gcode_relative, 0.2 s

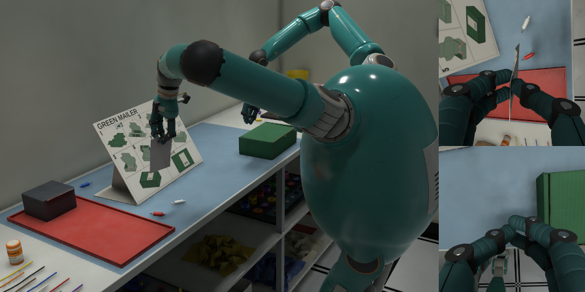R 488 -210 177, 20 1 -98, 0 -100 -2, 0, tips 0 -4 144, 12 4 146, -12 4 146. L 484 285 256, 30 -8 -95, -92 24 -31, 0, tips 0 6 145, 12 -7 146, -12 -7 147. Base. Camera -408 1276 709, 54 -77 -34, -83 -56 -4

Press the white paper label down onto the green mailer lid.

T1 G91 G1 X0.0 Y0.0 Z0.0 A0.0 B0.0 C0.0 S0.3
M100 (base) -3.6 -29.6 0.2
